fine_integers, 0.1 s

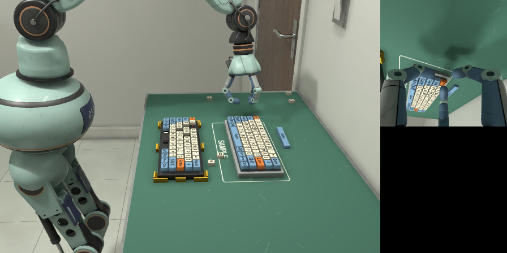R 590 -55 62, 9 -21 -97, 99 -11 11, 36, tips 0 -26 133, 22 13 133, -23 13 133. Base. Camera 380 -1203 540, 3 90 -43, 100 -3 0
58993,-5454,6155,21869,19416,-1091,3646,0,-2638,13299,2246,1291,13266,-2274,1341,13277,0,0,0

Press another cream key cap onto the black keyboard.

63857,-1876,6070,17019,23065,-385,3651,0,-2632,13300,2258,1290,13259,-2287,1341,13269,2,-17,1
